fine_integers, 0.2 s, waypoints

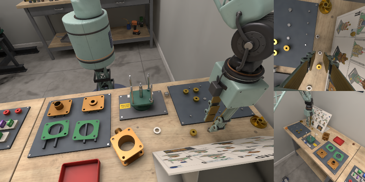R 524 -799 55, -1 2 -100, 0 -100 -2, 34. Camera 234 -1087 563, 4 70 -71, 99 -12 -7
52365,-79858,5502,-31249,70,203,3368

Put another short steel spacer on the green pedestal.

52623,-80113,5051,-31434,89,-52,3369
